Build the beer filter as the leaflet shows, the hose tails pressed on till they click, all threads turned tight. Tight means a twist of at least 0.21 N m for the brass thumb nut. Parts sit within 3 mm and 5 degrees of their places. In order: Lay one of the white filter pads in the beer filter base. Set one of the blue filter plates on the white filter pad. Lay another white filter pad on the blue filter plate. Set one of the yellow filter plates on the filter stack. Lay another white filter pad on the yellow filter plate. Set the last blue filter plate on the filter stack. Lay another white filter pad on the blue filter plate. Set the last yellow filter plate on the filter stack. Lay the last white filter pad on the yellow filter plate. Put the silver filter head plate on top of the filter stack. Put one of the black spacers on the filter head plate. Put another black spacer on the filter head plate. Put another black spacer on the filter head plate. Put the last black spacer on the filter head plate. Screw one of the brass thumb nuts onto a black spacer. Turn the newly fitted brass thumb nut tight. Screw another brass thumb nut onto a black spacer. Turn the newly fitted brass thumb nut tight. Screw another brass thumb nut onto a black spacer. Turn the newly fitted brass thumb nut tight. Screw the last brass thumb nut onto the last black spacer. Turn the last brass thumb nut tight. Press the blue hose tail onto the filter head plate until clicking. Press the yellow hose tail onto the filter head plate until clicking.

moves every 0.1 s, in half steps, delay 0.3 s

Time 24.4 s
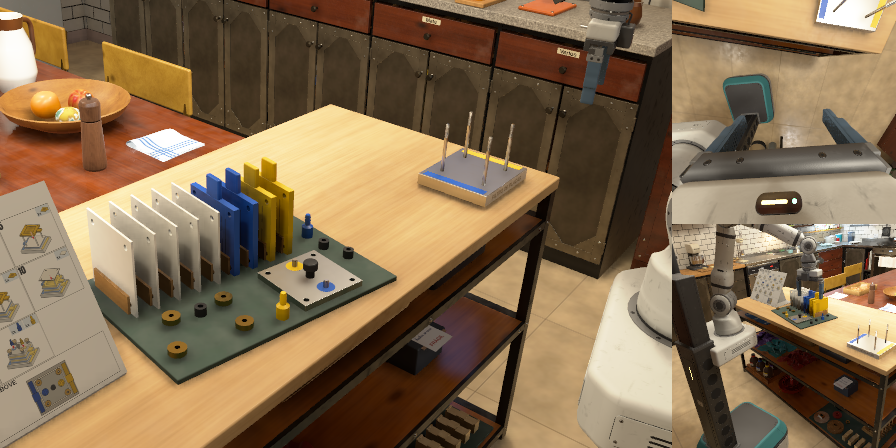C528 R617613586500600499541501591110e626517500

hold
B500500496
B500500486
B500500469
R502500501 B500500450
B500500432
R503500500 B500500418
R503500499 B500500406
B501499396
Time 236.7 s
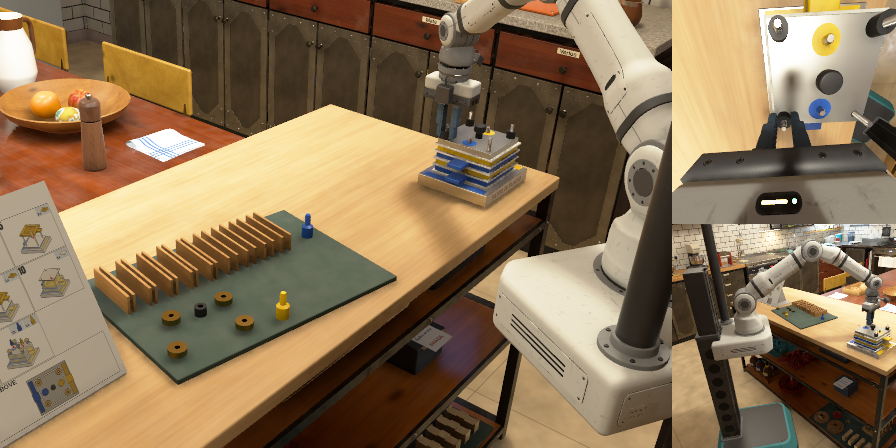C528 R569668660501600499582499443019e596562585

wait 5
R500502500500500500511
hold
hold
hold
R500490500
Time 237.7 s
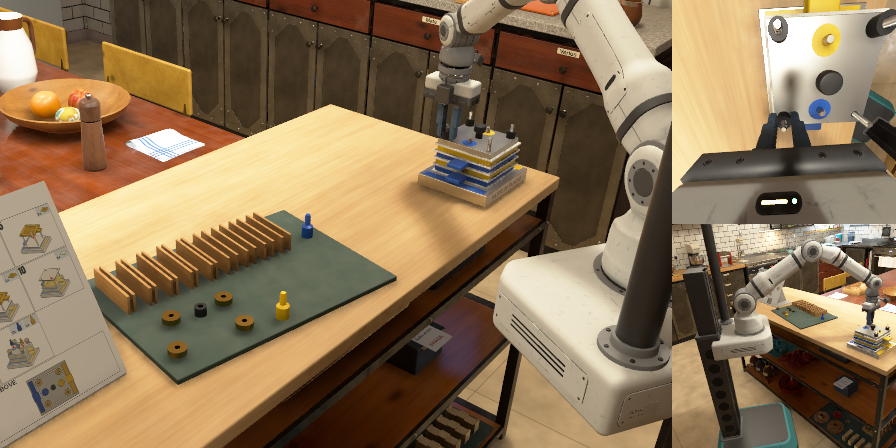C528 R569668660501600499582499443020e596562585

R500476500
R498458496500500500504
R490446489
R473446471498498499500
R449460446497496498500
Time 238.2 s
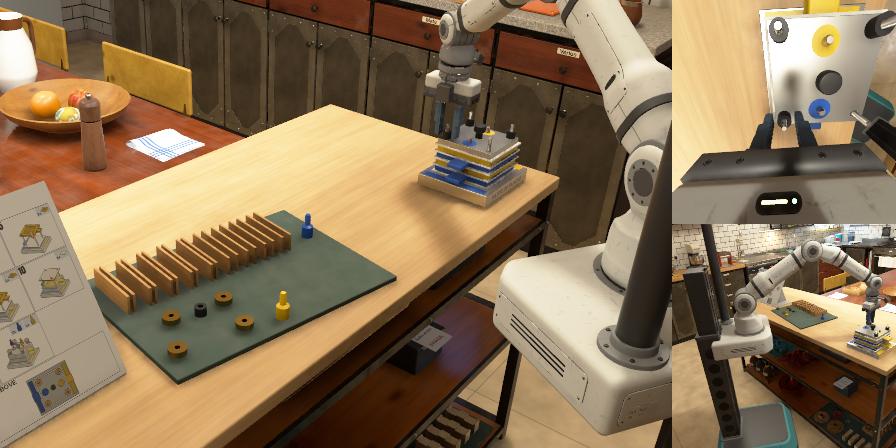C528 R569667660501600499582499443030e596561584

R429476426492496497500
R421492416490496496500
R421504412490494496500
R422510410492494495500
R422512410492494495500
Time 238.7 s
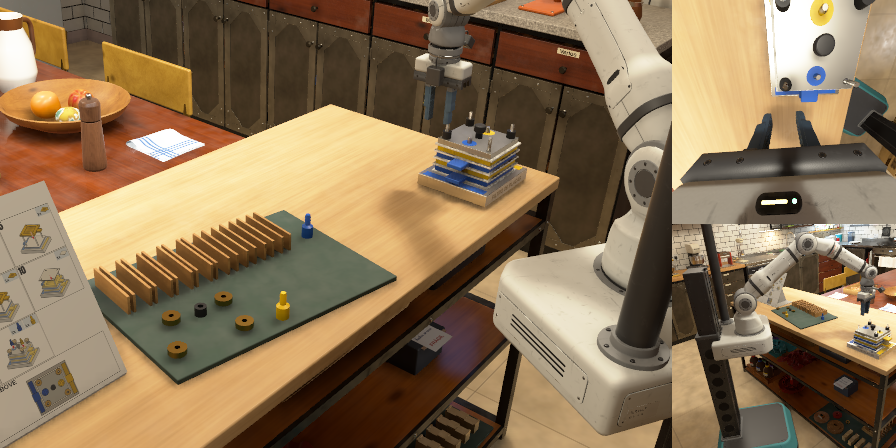C528 R560656651502600497583497445034e593553577

R424514411493494493500
R424514411493494493500
R425514409494494494500
R428516409494494494500
R428516409497494493500
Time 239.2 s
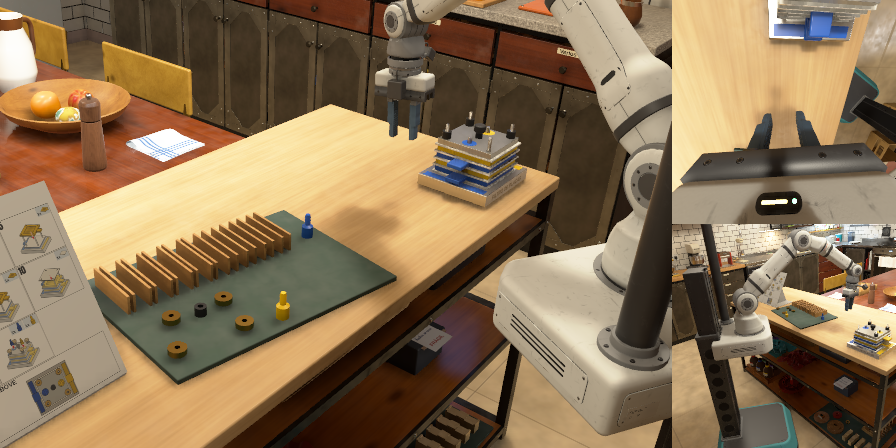C528 R540658629507599490585489449034e581551568

R428518409497496493500
R428518409499496494500
R429520410500496496500
R429520410502494497500
R429520410502494497500
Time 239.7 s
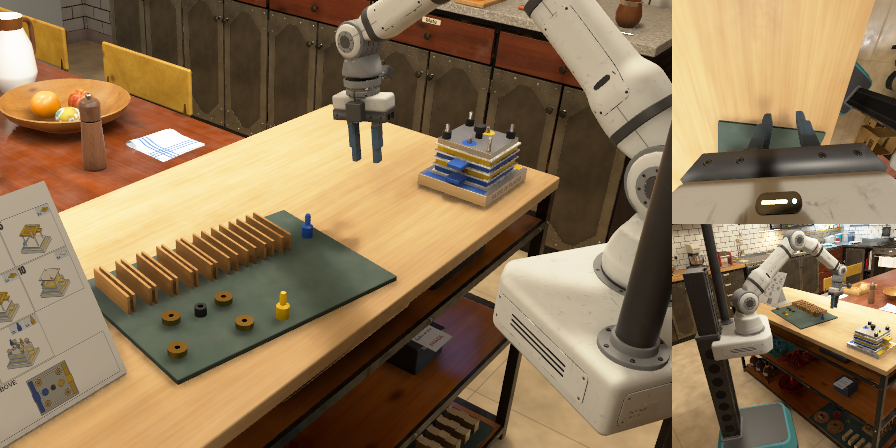C528 R522662606514598487587482454034e569551559

R429520410504494498500
R429520410504496500500
R430522408504496500500
R429520410505496503500
R428522409504494505500
